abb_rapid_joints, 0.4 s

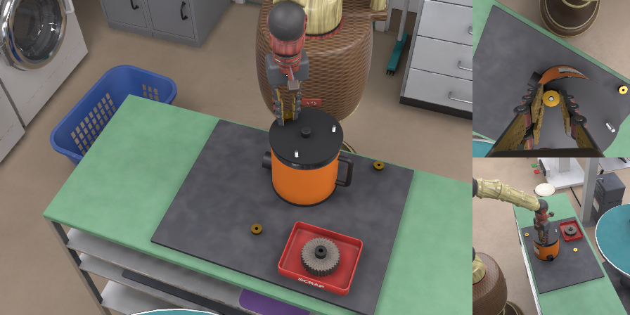R joints 8 -4 31 105 0 48 158, 491 -61 1078, 0 0 -100, -25 97 0, 25. Torso joints 266. Base. Camera 1472 -16 2124, -62 -12 -78, -10 99 -7
MoveAbsJ [7.8,-4.1,30.7,105.0,0.1,47.9,157.5], vmax, fine, tool0;
g_MoveTo 24.7;
Set_torso [265.6];
Set_base [0.0,0.0,0.0];

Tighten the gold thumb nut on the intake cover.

MoveAbsJ [7.9,-4.1,30.6,105.0,0.3,48.1,168.0], vmax, fine, tool0;
g_MoveTo 34.8;
